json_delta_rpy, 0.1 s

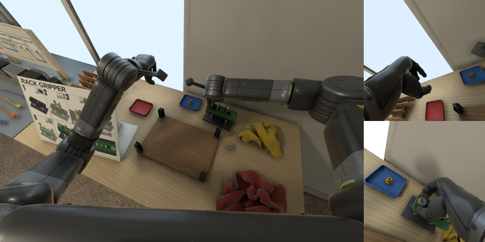R 534 -122 96, 0 1 -100, 92 -39 -1, 24, tips 16 26 124, 24 66 125, 6 65 125, -10 39 59, -22 39 54. L 522 130 257, 35 -7 -93, -93 11 -36, 13, tips 15 -27 124, 15 -66 125, 6 -44 74, -10 -40 66, -21 -39 60. Base. Head 2 55. Camera 70 3 623, 56 2 -83, 4 -100 0

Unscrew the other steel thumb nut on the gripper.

{"right": {"position": {"x": -0.1, "y": 0.8, "z": 0.7}, "rotation": {"roll": 0.0, "pitch": 0.0, "yaw": -11.1}, "grip": 0.23, "thumb": {"thumb_x": -1.1, "thumb_y": 2.9, "thumb_z": 0.0}, "index": {"index_x": 1.0, "index_y": -3.5, "index_z": 0.0}, "middle": {"middle_x": 0.0, "middle_y": -6.0, "middle_z": 0.0}, "ring": {"ring_x": 0.0, "ring_y": 1.0, "ring_z": 5.0}, "little": {"little_x": 0.0, "little_y": 0.0, "little_z": 4.0}}}
